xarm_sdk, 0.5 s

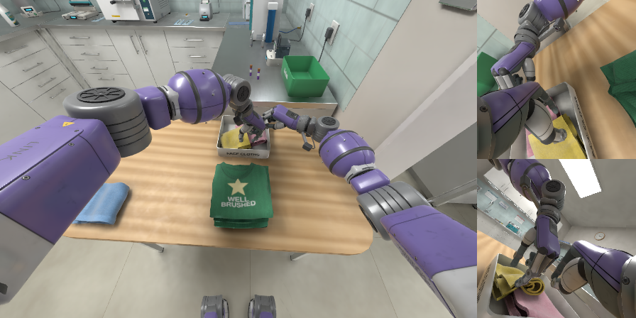R 657 -95 905, 38 64 -67, 34 58 74, 0, tips 13 41 123, 18 52 125, 7 44 68, -10 41 60. L 605 -38 872, 7 27 -96, -25 94 25, 21, tips 15 -22 124, 15 -72 126, 7 -44 75, -10 -40 66. Base. Head 0 52. Camera 160 0 1311, 62 0 -78, 0 -100 0
right.set_servo_cartesian([657.0, -94.7, 904.6, 132.1, 0.1, 149.7])
right.set_gripper_position(0)
right.move_thumb(13.5, 41.2, 123.3)
right.move_index(17.6, 52.2, 125.0)
right.move_middle(6.7, 44.1, 67.5)
right.move_ring(-10.3, 41.3, 60.4)
left.set_servo_cartesian([604.7, -37.6, 871.6, 165.5, 7.8, -167.1])
left.set_gripper_position(190)
left.move_thumb(14.6, -21.6, 124.4)
left.move_index(15.3, -72.2, 125.7)
left.move_middle(6.6, -43.9, 74.7)
left.move_ring(-9.9, -40.0, 66.0)
base.move(0.0, 0.0, 0.0)
head.move(-0.1, 51.7)

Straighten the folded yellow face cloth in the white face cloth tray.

right.set_servo_cartesian([657.2, -95.0, 904.5, 132.1, 0.1, 149.7])
right.move_thumb(15.3, 44.0, 122.6)
right.move_index(18.0, 49.7, 124.2)
right.move_middle(6.8, 43.6, 66.8)
right.move_ring(-10.3, 41.7, 60.0)
left.set_servo_cartesian([602.8, -42.5, 859.5, 165.0, 7.8, -167.1])
left.set_gripper_position(188)
left.move_thumb(14.9, -22.1, 124.5)
left.move_index(14.4, -72.2, 125.7)
left.move_middle(6.6, -43.8, 74.7)
left.move_ring(-9.9, -40.0, 66.2)
base.move(0.0, 0.1, 0.0)
